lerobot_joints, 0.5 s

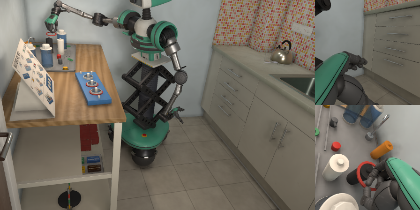R joints 67 72 -32 68 92 -85 -43, 532 -527 984, -5 -5 -100, 84 54 -7, 0, tips 18 37 106, 19 53 108, 7 45 64, -10 42 58, -22 42 52. L joints -7 33 -41 54 59 -101 -127, -112 350 508, -77 32 -55, 60 63 -48, 96, tips 15 12 123, 21 -106 124, 4 -106 125, -13 -107 122, -28 -104 102. Torso joints 205. Base. Camera 1318 1486 1532, -62 -63 -47, -75 66 12
{"right_j1.pos": 67.3, "right_j2.pos": 71.6, "right_j3.pos": -32.4, "right_j4.pos": 68.0, "right_j5.pos": 92.4, "right_j6.pos": -85.0, "right_j7.pos": -42.5, "right_grip.pos": 0, "right_thumb_x.pos": 17.5, "right_thumb_y.pos": 37.0, "right_thumb_z.pos": 106.1, "right_index_x.pos": 18.9, "right_index_y.pos": 53.4, "right_index_z.pos": 108.1, "right_middle_x.pos": 6.7, "right_middle_y.pos": 44.8, "right_middle_z.pos": 64.3, "right_ring_x.pos": -9.9, "right_ring_y.pos": 41.5, "right_ring_z.pos": 57.9, "right_little_x.pos": -22.0, "right_little_y.pos": 41.6, "right_little_z.pos": 52.0, "left_j1.pos": -7.3, "left_j2.pos": 32.7, "left_j3.pos": -40.7, "left_j4.pos": 53.8, "left_j5.pos": 59.1, "left_j6.pos": -101.0, "left_j7.pos": -126.6, "left_grip.pos": 100, "left_thumb_x.pos": 15.1, "left_thumb_y.pos": 12.0, "left_thumb_z.pos": 123.1, "left_index_x.pos": 21.1, "left_index_y.pos": -105.7, "left_index_z.pos": 124.2, "left_middle_x.pos": 4.0, "left_middle_y.pos": -106.2, "left_middle_z.pos": 125.3, "left_ring_x.pos": -12.5, "left_ring_y.pos": -106.9, "left_ring_z.pos": 121.5, "left_little_x.pos": -28.1, "left_little_y.pos": -104.4, "left_little_z.pos": 102.2, "t1.pos": 205.4, "forward.pos": 0.0, "left.pos": 0.0, "turn_left.pos": 0.0}

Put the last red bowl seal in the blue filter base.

{"right_j1.pos": 65.9, "right_j2.pos": 70.1, "right_j3.pos": -38.8, "right_j4.pos": 90.7, "right_j5.pos": 86.7, "right_j6.pos": -80.8, "right_j7.pos": -19.1, "right_grip.pos": 0, "right_thumb_x.pos": 18.4, "right_thumb_y.pos": 40.5, "right_thumb_z.pos": 104.0, "right_index_x.pos": 19.8, "right_index_y.pos": 49.4, "right_index_z.pos": 105.7, "right_middle_x.pos": 6.6, "right_middle_y.pos": 44.9, "right_middle_z.pos": 64.3, "right_ring_x.pos": -9.9, "right_ring_y.pos": 41.7, "right_ring_z.pos": 57.8, "right_little_x.pos": -21.7, "right_little_y.pos": 41.7, "right_little_z.pos": 51.9, "left_j1.pos": -7.7, "left_j2.pos": 33.1, "left_j3.pos": -40.5, "left_j4.pos": 54.8, "left_j5.pos": 59.2, "left_j6.pos": -101.2, "left_j7.pos": -126.2, "left_grip.pos": 100, "left_thumb_x.pos": 15.1, "left_thumb_y.pos": 12.0, "left_thumb_z.pos": 123.1, "left_index_x.pos": 21.1, "left_index_y.pos": -105.7, "left_index_z.pos": 124.2, "left_middle_x.pos": 4.0, "left_middle_y.pos": -106.2, "left_middle_z.pos": 125.3, "left_ring_x.pos": -12.5, "left_ring_y.pos": -106.9, "left_ring_z.pos": 121.5, "left_little_x.pos": -28.1, "left_little_y.pos": -104.4, "left_little_z.pos": 102.2, "t1.pos": 203.7, "forward.pos": 0.0, "left.pos": 0.0, "turn_left.pos": 0.0}
